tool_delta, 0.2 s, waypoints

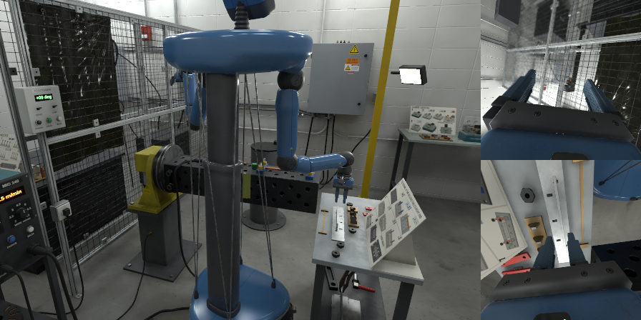R 525 661 1356, -1 100 0, -96 -1 28, 28. L -400 121 1967, -42 42 80, -89 0 -46, 94. Base. Camera 791, 0 31 95, 100 -1 0

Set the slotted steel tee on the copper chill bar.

R509503530501500503500 L500500500 B500500500
